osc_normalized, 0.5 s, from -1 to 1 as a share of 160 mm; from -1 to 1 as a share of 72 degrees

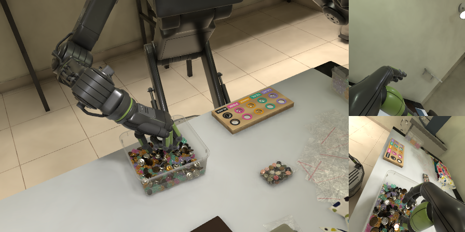R 497 -246 59, 0 0 -100, 12 99 0, 28, tips 15 25 124, 24 68 125, 6 68 125, -10 40 66, -21 39 59. L 544 131 390, 38 -92 -12, -91 -35 -22, 96, tips 15 12 123, 21 -106 124, 4 -106 125, -13 -107 122, -28 -104 102. Camera 1066 -311 602, -77 15 -62, 26 96 -9

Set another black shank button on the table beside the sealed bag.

[-0.070, 0.025, -0.066, 0.002, -0.001, 0.242, 0.42, 0.000, 0.000, 0.000, 0.000, 0.000, 0.000, 0.000, 0.000, 0.000, 0.000, 0.000, 0.000, 0.000, 0.000, 0.000, 0.000, 0.000, 0.000, 0.000, 0.000, 0.000, -1.00, 0.000, 0.000, 0.000, 0.000, 0.000, 0.000, 0.000, 0.000, 0.000, 0.000, 0.000, 0.000, 0.000, 0.000, 0.000]
